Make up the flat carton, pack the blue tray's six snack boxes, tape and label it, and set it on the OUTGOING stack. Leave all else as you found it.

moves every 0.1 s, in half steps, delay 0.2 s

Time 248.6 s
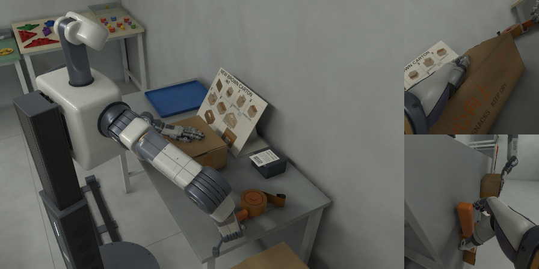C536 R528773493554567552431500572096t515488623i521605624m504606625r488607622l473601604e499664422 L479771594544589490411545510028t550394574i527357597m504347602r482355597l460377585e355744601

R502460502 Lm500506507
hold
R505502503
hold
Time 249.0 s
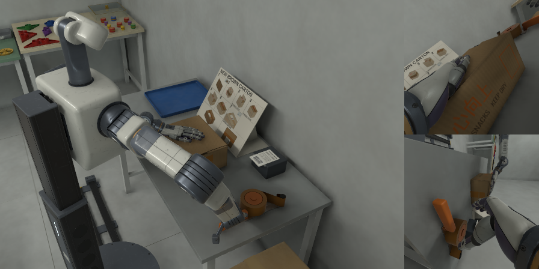C536 R527760493554567551431500572096t515488623i521605624m504606625r488607622l473601604e496656419 L479771594544589490411545510028t550394574i527356597m504346602r482355597l460377585e355744601

Lr502512511
hold
Ri501501500r500489501l499501500 Li500502502l500503503
Ri502501500m501500500r500457494l501479505
Ri503500501m502500500r501440471l505448494
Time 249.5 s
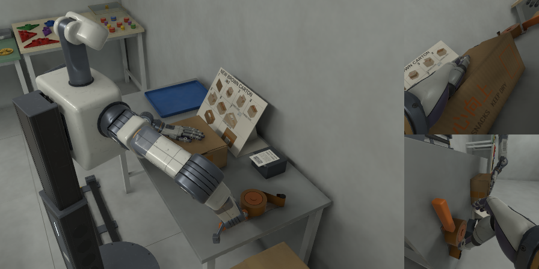C536 R527760493554567552431500572096t515488623i521605624m504606625r488607622l473601604e496656419 L479771594544589490411545510028t550394574i527356597m504346602r482355597l460377585e355744601

Rm502500500r502449447l507440467
Rr502477453l504464454
Rl501489466 Lm501506506
Rl500500484 Ll501503503
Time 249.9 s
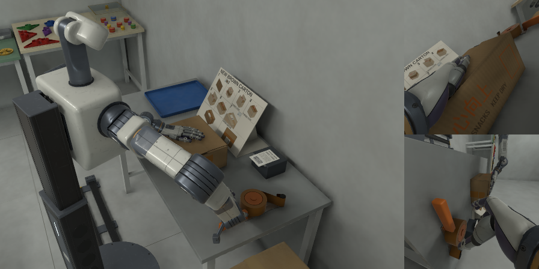C536 R527760493554567552431500572096t515488623i524606624m506606625r489540581l478541586e496656419 L479771594544589490411545510028t550394574i527357597m504346602r482355597l460377585e355744601

Rr500500498l501500495 Li500502502r502511512
Rl500501497
Rl500501499 Li500502503l501504504
Lr502513513l500503504
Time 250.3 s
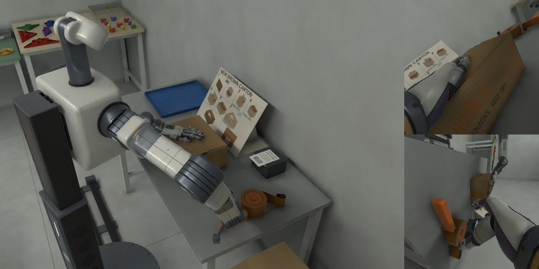C536 R527760493554567552431500572096t516488623i524606624m506606625r490540567l479538561e496656419 L479771594544589490411545510028t550394574i527357597m504347602r482355597l460377585e355744601

Lt499501501r502514513
Rt499518502i500485501m500488500 Li500502502r502515513
Li500501501r502514512
Rt500516501i500488500m500488500 Lt500500501i500501501r502511510
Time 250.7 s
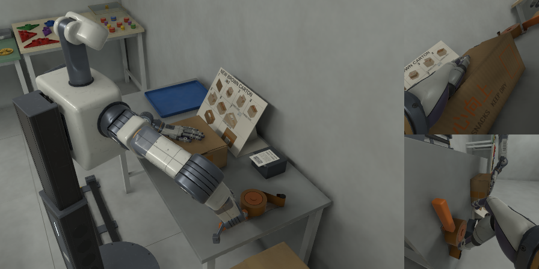C536 R527760493554567552431500572096t516489623i524605624m506606625r490540566l478539560e496656419 L479771594544589491411545510028t549395574i527357597m505347602r482355598l460377586e355744601

Rt500511500i500489500m500488500
Rt500511500i500488500m500488500 Lt499500501
Rt500506500i500489500m500488500 Lt499500501l500502503
Rt500504500i500495500m500495500
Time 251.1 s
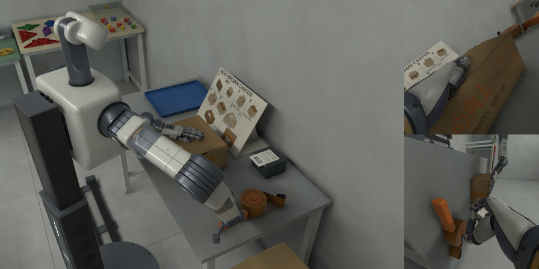C536 R527760493554567552431500572063t515509625i524586626m506588625r490540566l478539560e496656419 L479771594544589491411545510028t550395575i527357597m505347602r482355598l460377586e355744601

Rt500502500i500498500m500495500 Ll500502502
Rt500503500i500498500m500498500r500500499l501500499 Lt500501500r501511510
Rt501513498i499492499m500493498r500500497l501500498 Lt501501500l500503503
Rt500504499i500497499m500497499r500500499l501500500 Ll500502502
